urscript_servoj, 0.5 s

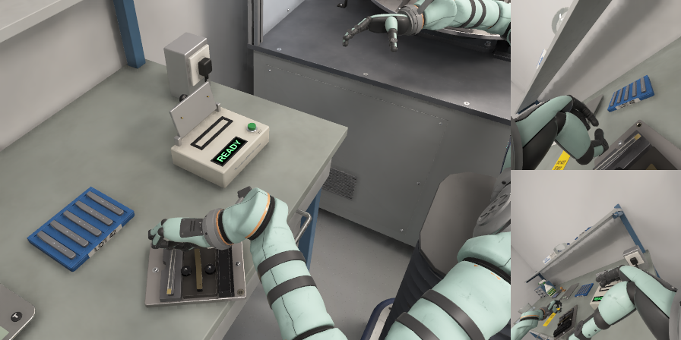R joints 29 76 -8 136 -99 30 -100, 415 -125 266, -7 98 -17, 100 7 -3, 81, tips 13 -10 103, 18 89 104, 3 90 105. L joints 30 70 -21 115 43 -87 105, 562 403 83, 42 10 -90, -76 -51 -41, 1, tips 15 -29 90, 15 -50 91, 5 -37 62. Torso joints 226. Camera 191 734 743, 36 -61 -70, -87 -50 0
servoj([0.5071, 1.3345, -0.1311, 2.3686, -1.7236, 0.5216, -1.7536]) # right
rq_move(0) # right
set_thumb([0.013, -0.010, 0.103]) # right
set_index([0.018, 0.089, 0.104]) # right
set_middle([0.003, 0.090, 0.105]) # right
servoj([0.5277, 1.2186, -0.3584, 2.0094, 0.7419, -1.5242, 1.8265]) # left
rq_move(251) # left
set_thumb([0.015, -0.029, 0.090]) # left
set_index([0.015, -0.050, 0.091]) # left
set_middle([0.005, -0.037, 0.062]) # left
set_torso([0.226])

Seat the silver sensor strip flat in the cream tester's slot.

servoj([0.6819, 1.1943, -0.4302, 1.8387, 1.1556, -1.7229, 1.7320]) # left
set_index([0.015, -0.050, 0.092]) # left
